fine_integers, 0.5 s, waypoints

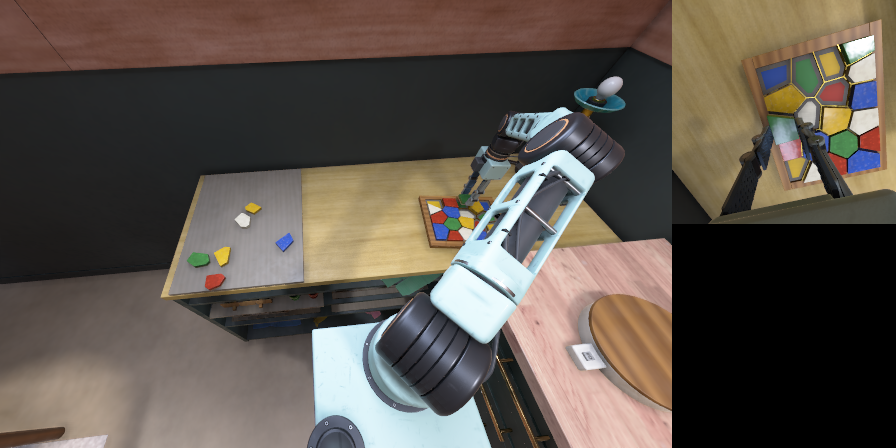R 537 -420 889, 0 0 -100, -99 12 0, 40. Base. Head -6 54. Camera -8 128 1540, 58 -6 -81, -10 -100 0
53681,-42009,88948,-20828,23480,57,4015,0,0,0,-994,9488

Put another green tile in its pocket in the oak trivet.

53777,-41912,87363,-20843,23508,6,3052,-2,-4,0,-1006,9461
